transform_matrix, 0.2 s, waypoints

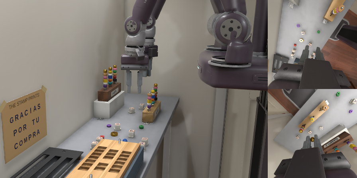R 368 -126 176, 0 0 -100, 58 81 0, 15. L 373 126 164, 0 -1 -100, -98 -19 1, 26. Base. Camera 183 1201 424, 17 -96 -23, -98 -18 2
right matrix: -0.813 0.582 0.000 0.368 0.582 0.813 0.000 -0.126 0.000 0.000 -1.000 0.176; gripper: 0.015
left matrix: 0.190 -0.982 -0.004 0.373 -0.982 -0.190 -0.006 0.126 0.005 0.005 -1.000 0.164; gripper: 0.026
base: 0.000 0.000 0.000

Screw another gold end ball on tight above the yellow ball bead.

right matrix: -0.956 0.293 -0.001 0.348 0.293 0.956 0.000 -0.103 0.001 0.000 -1.000 0.174; gripper: 0.010
